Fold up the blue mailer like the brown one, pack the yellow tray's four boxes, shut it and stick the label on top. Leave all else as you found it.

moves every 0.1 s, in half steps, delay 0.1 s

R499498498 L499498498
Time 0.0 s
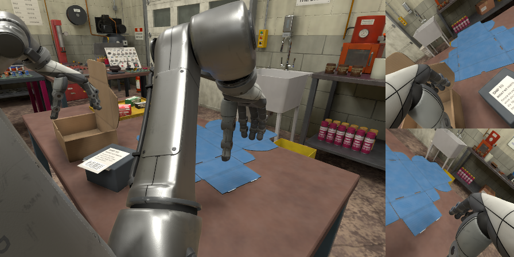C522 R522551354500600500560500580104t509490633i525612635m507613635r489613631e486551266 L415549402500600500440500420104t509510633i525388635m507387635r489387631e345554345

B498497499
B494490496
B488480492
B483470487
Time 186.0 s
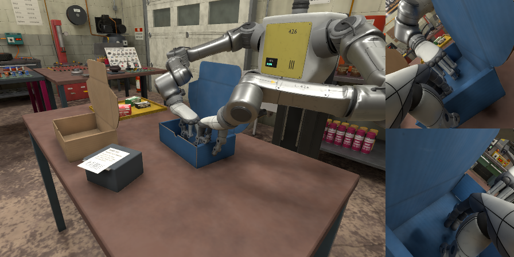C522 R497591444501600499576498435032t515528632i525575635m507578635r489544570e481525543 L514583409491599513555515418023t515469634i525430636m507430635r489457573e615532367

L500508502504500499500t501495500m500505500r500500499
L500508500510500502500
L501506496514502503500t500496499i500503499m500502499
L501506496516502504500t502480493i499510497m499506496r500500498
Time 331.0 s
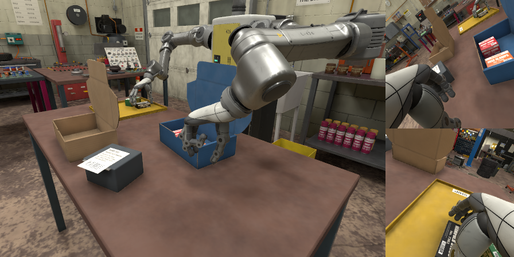C522 R428585560512595473420493440097t509494633i525608635m506608635r488608632e461504667 L505563364493600505584509446040t514477634i526422635m506421635r489457571e599498392

R502424500500498500500
R502452500
R501482502
hold
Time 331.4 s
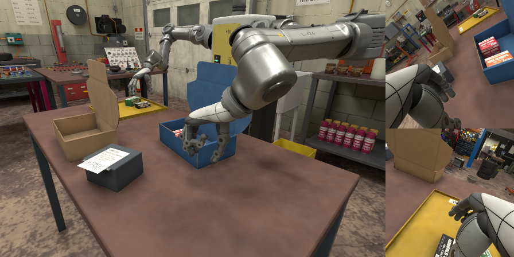C522 R428572560513595473421493439097t509494633i525608635m506608635r488608632e462491668 L506563364493600505584509446040t514477634i526422635m506421635r489457571e599498392

hold
hold
hold
R502516500
R502536500
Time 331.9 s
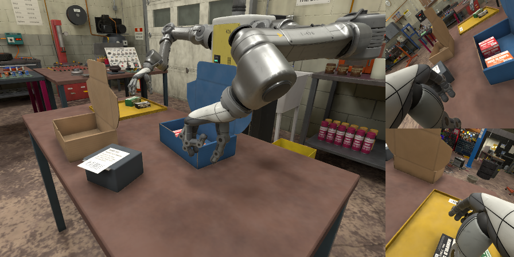C522 R428573560513595473421493439097t509494633i525608635m506608635r488608632e463491668 L505563364493600505584509446040t514477634i526422635m506421635r489457571e599498392

R500554502
R500564502
R501560502
R502546500
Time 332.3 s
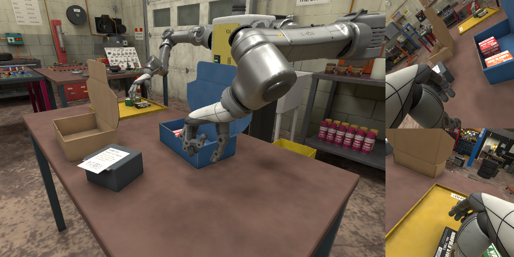C522 R428583560513595473421493439097t509494633i525608635m506608635r488608632e461500667 L505563364493600505584509446040t514477634i526422635m506421635r489457571e599498392

R502524500500502502500e495522495
hold
hold
R501498502
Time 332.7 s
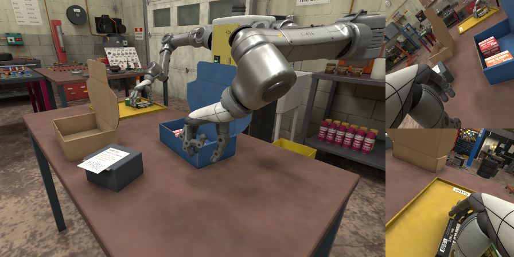C522 R428589560512595472420493440097t509494633i525608635m506608635r488608632e461506667 L505563364493600505584509446040t514477634i526422635m506421635r489457571e599499392

R501494502
R501468502
R501438502
R502420500
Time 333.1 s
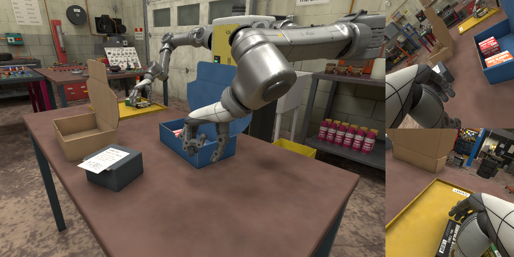C522 R428587560512595472420493440097t509494633i525608635m506608635r488608632e461503667 L505563364493600505584509446040t514477634i526422635m506421635r489457571e599499392

R502424500
R501452502
hold
hold
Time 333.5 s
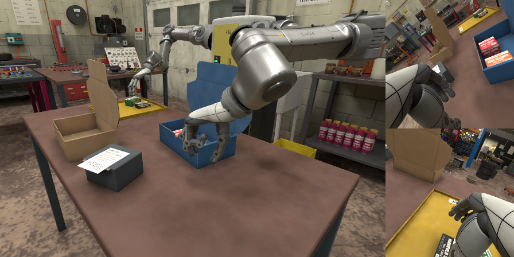C522 R428573560512595472420492440097t509494633i525608635m506608635r488608632e463492668 L506563364493600505584509446040t514477634i526422635m506421635r489457571e599499392

hold
hold
R502516500
R502536500
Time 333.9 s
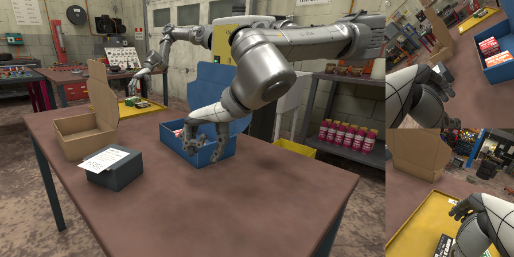C522 R428573560512595472420493440097t509494633i525608635m506608635r488608632e463491668 L505563364493600505584509446040t514477634i526422635m506421635r489457571e599499392

R501554502
R501562502
R501558502500500500500
R501544502
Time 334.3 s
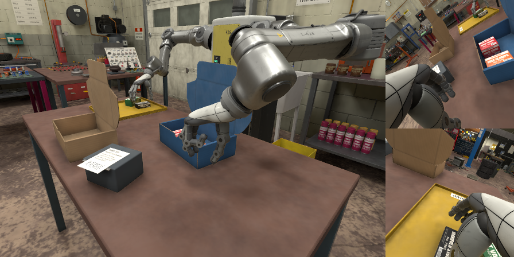C522 R428583560512595472420493440097t509494633i525608635m506608635r488608632e462500667 L505563364493600505584509446040t514477634i526422635m506421635r489457571e599499392

R501524502
R502508500
hold
hold
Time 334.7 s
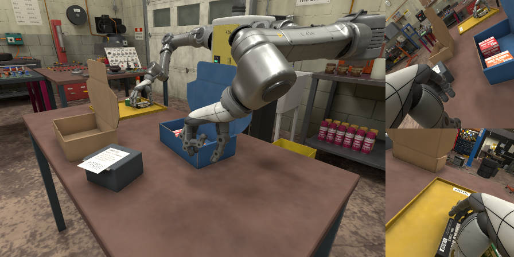C522 R428589560512595472420493440097t509494633i525608635m506608635r488608632e461506667 L505563364493600505584509446040t514477634i526422635m506421635r489457571e599499392

R501466502
R501434502e496438501
R501418502
R502426500
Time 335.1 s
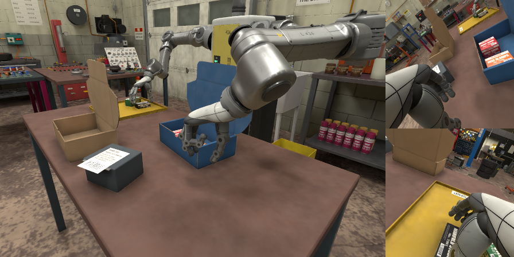C522 R428583560512595473420493440097t509494633i525608635m506608635r488608632e461500667 L505563364493600505584509446040t514477634i526422635m506421635r489457571e599499392

R502454500
R502482500
hold
hold
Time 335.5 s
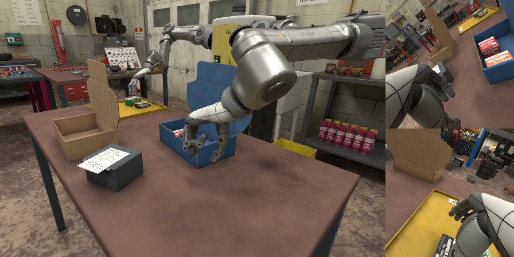C522 R428573560512595473420493440097t509494633i525608635m506608635r488608632e462491668 L506563364493600505584509446040t514477634i526422635m506421635r489457571e599499392

R500516502
R500536502
R501554502
R501562502
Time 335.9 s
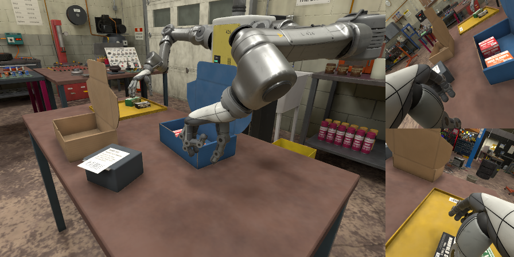C522 R428576560512595473420493440097t509494633i525608635m506608635r488608632e462494668 L505563364493600505584509446040t514477634i526422635m506421635r489457571e599498392

R501558502
R501546502
R501526502
R501508502500500500500
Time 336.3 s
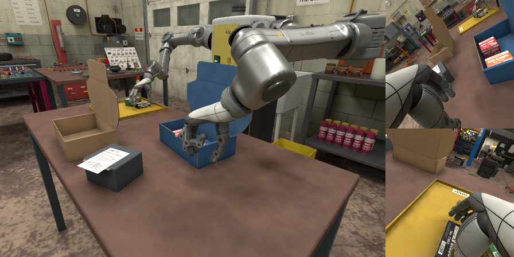C522 R428588560512595473420493440097t509494633i525608635m506608635r488608632e461505667 L505563364493600505584509446040t514477634i526422635m506421635r489457571e599498392

hold
hold
R502466500
R502434500
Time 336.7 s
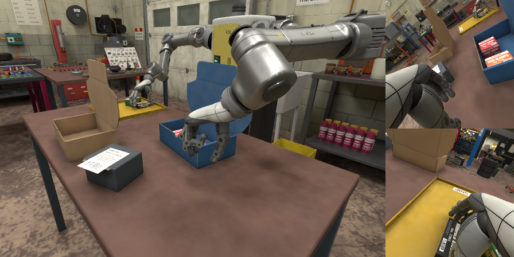C522 R428589560512595473420493440097t509494633i525608635m506608635r488608632e461506667 L505563364493600505584509446040t514477634i526422635m506421635r489457571e599498392

R502418500
R501426502
R501452502
hold
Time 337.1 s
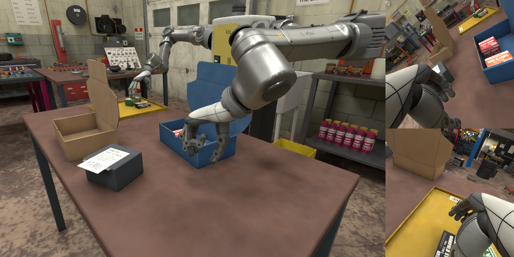C522 R428575560512595473420493440097t509494633i525608635m506608635r488608632e462493668 L505563364493600505584509446040t514477634i526422635m506421635r489457571e599498392

hold
hold
hold
R502516500
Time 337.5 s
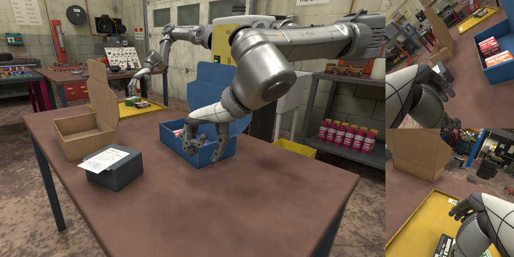C522 R428573560512595473420493440097t509494633i525608635m506608635r488608632e463492668 L505563364493600505584509446040t514477634i526422635m506421635r489457571e599499392

R502536500
R501554502e487542495
R501562502
R501558502
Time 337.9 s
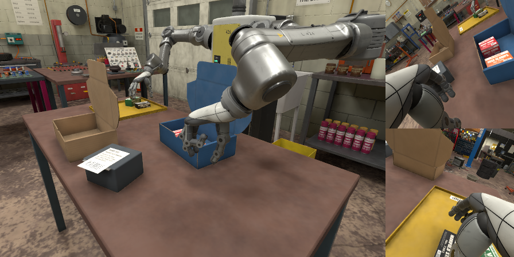C522 R428579560512595473420493440097t509494633i525608635m506608635r488608632e461497667 L505563364493600505584509446040t514477634i526422635m506421635r489457571e599499392

R501546502
R501524502
hold
hold
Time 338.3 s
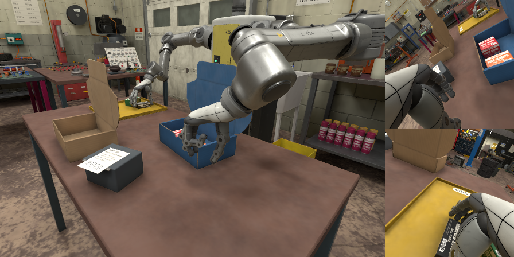C522 R428589560513595472420493440097t509494633i525608635m506608635r488608632e461505667 L505563364493600505584509446040t514477634i526422635m506421635r489457571e599498392

R501466502
R500434502
R502418500
R504426501
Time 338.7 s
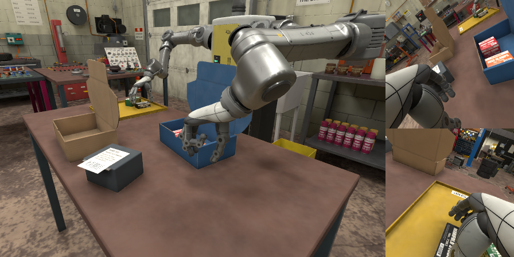C522 R428583560512595473420493440097t509494633i525608635m506608635r488608632e461500667 L505563364493600505584509446040t514477634i526422635m506421635r489457571e599498392

R502452500
hold
hold
hold
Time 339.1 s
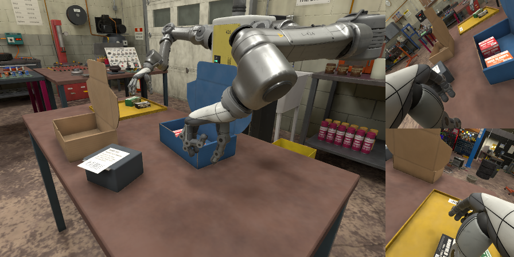C522 R428573560512595473420493440097t509494633i525608635m506608635r488608632e462491668 L506563364493600505584509446040t514477634i526422635m506421635r489457571e599499392

R500516502m500501500
R500536502t500498500i500502500m500503500r500502500
R498556501
R500564502
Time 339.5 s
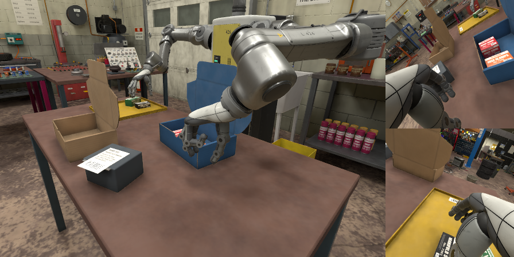C522 R428576560512595473420493440099t509494633i525608635m506609635r488609632e462494668 L505563364493600505584509446040t514477634i526422635m506421635r489457571e599499392

R500558502
R501544502e494536492
R501524502
hold
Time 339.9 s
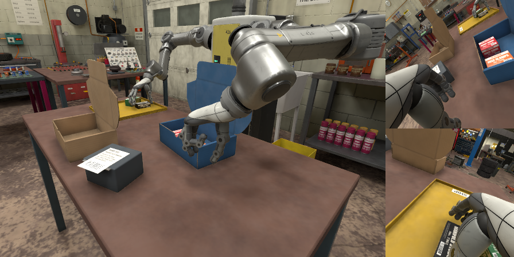C522 R428588560513595473420493440102t509492633i525610635m506610635r488610632e461504667 L505563364493600505584509446040t514477634i526422635m506421635r489457571e599499392

hold
hold
R501468502
R501436502
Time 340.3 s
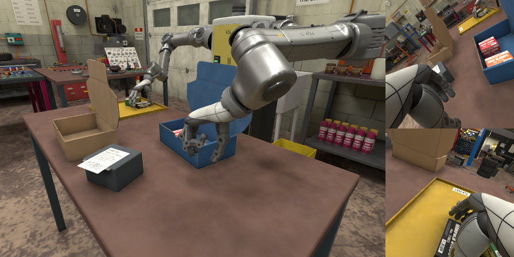C522 R428589560513595473420493440102t509492633i525610635m506610635r488610632e461505666 L505563364493600505584509446040t514477634i526422635m506421635r489457571e599499392

R502420500
R502424500
R502452500
hold
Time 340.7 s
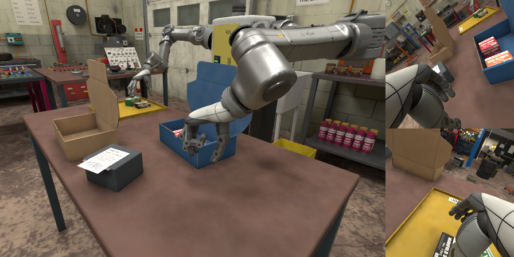C522 R428573560512595473420493440102t509492633i525610635m506610635r488610632e462493668 L505563364493600505584509446040t514477634i526422635m506421635r489457571e599499392

R500498502
hold
R501502502t500502500i500498500m500497500r500499500
R503516503t500506501i500496501m500497501r500498500
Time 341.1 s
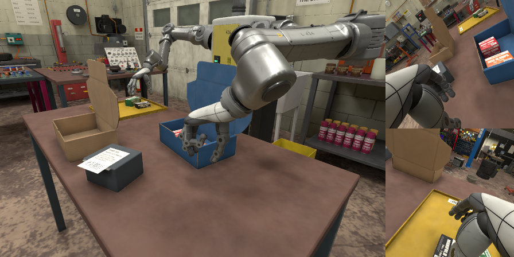C522 R427573560512595473420493440102t509492633i525610635m506610635r488610632e462491668 L505563364493600505584509446040t514477634i526422635m506421635r489457571e599499392

R504534501t500502500i500498500
R503552503
R503562503
R503558503
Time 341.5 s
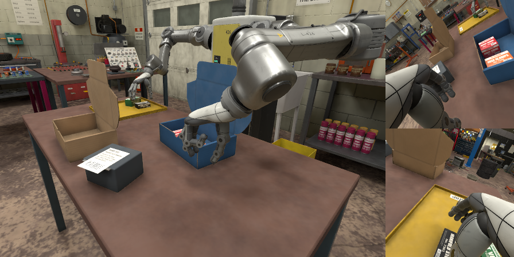C522 R428581560512595473420493440096t510495634i525607635m506608636r488608632e461497667 L505563364493600505584509446040t514477634i526422635m506421635r489457571e599499392

R502546500
R502526500
Re495502497
hold
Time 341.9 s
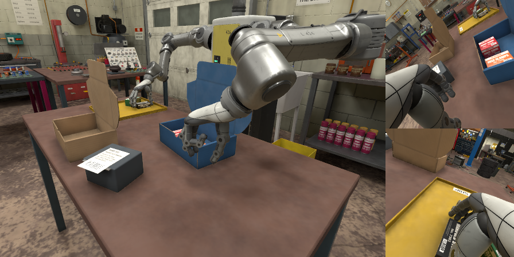C522 R428589560513595473420493440097t510495634i525607635m506607636r488608632e461506667 L505563364493600505584509446040t514477634i526422635m506421635r489457571e599499392

hold
R501466502
R501434502
R501418502
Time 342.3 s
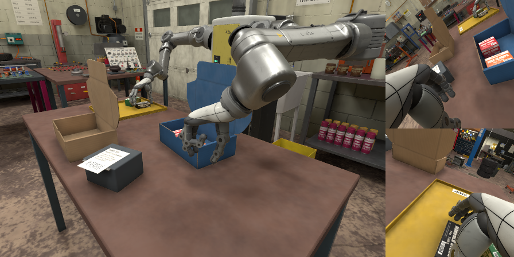C522 R428585560512595473420493440097t510495634i525607635m506607636r488608632e461503667 L505563364493600505584509446040t514477634i526422635m506421635r489457571e599499392

R502424500
R502452500
hold
hold
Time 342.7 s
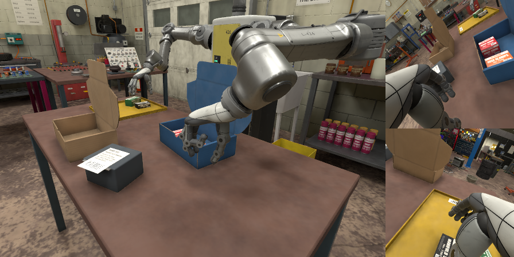C522 R428573560512595473420493440097t510495634i525607635m506607636r488608632e462491668 L506563364493600505584509446040t514477634i526422635m506421635r489457571e599499392

hold
hold
R501516502
R501534502
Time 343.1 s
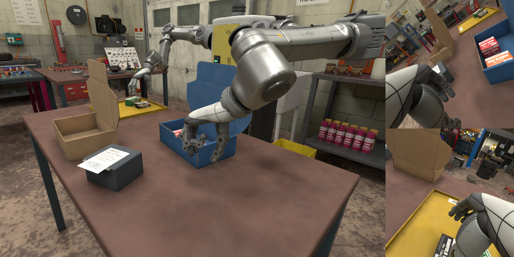C522 R428573560512595473420493440097t510495634i525607635m506607636r488608632e462491668 L505563364493600505584509446040t514477634i526422635m506421635r489457571e599499392

R501554502
R502562500
R501560502
R501546502
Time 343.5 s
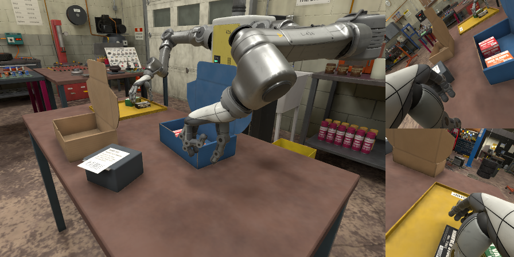C522 R428585560513595473420493440097t510495634i525607635m506607636r488608632e461500667 L505563364493600505584509446040t514477634i526422635m506421635r489457571e599499392

R501524502
R502506500
hold
hold
R501468502
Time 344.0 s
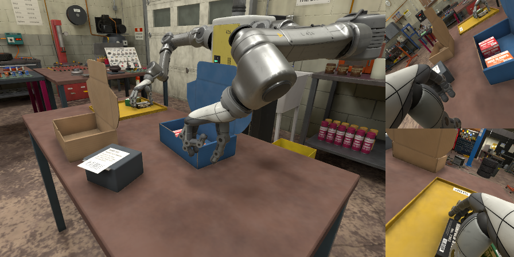C522 R428589560512595473420493440097t510495634i525607635m506607636r488608632e461505667 L505563364493600505584509446040t514477634i526422635m506421635r489457571e599499392

R501436502e498442501
R502418500
R502424500
R501452502
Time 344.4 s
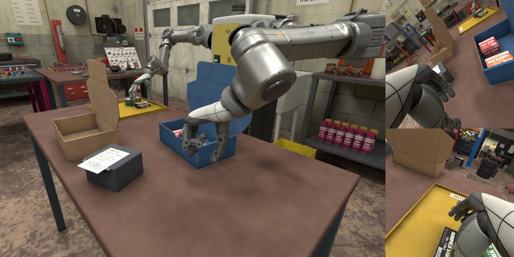C522 R428579560512595473420493440097t510495634i525607635m506607636r488608632e461496667 L505563364493600505584509446040t514477634i526422635m506421635r489457571e599498392

hold
hold
hold
hold
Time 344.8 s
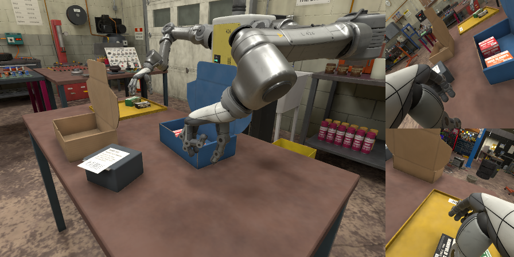C522 R428573560512595473420493440097t510495634i525607635m506607636r488608632e462491668 L505563364493600505584509446040t514477634i526422635m506421635r489457571e599498392

R502516499t500499500i500501500m500501499r500501500
R500536498t500498500i500502500m500502499
R500554500
R500562500m500501500r500501500
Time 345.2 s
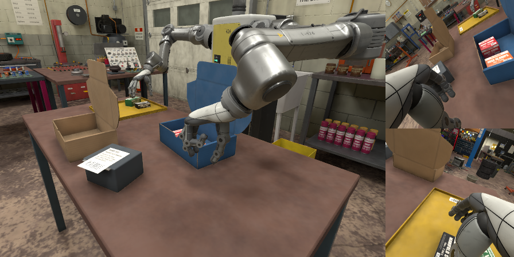C522 R428576560512595473420493440099t509494633i525609635m506608635r488609632e461494667 L506563364493600505584509446040t514477634i526422635m506421635r489457571e599498392

R502558500
R502546500
R502524500
R501506502
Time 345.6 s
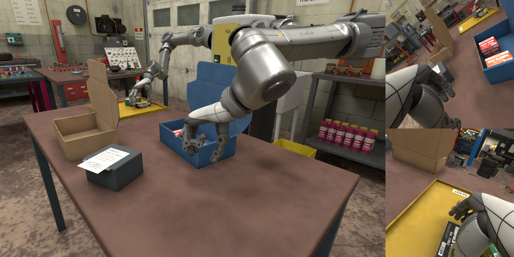C522 R428588560513595473420493440100t509493633i525609635m506609635r488610632e461505666 L505563364493600505584509446040t514477634i526422635m506421635r489457571e599498392

R501500502
hold
hold
hold
R501466502
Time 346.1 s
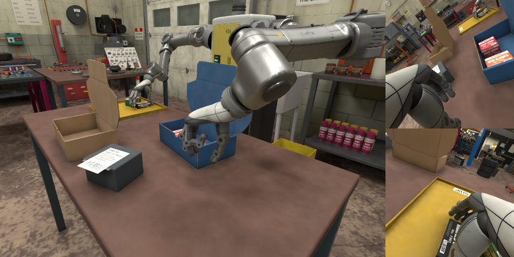C522 R428589560512595473420493440100t509493633i525609635m506609635r488610632e461506666 L505563364493600505584509446040t514477634i526422635m506421635r489457571e599498392

R501434502e495440503
R502418500
R504424501
R501452502
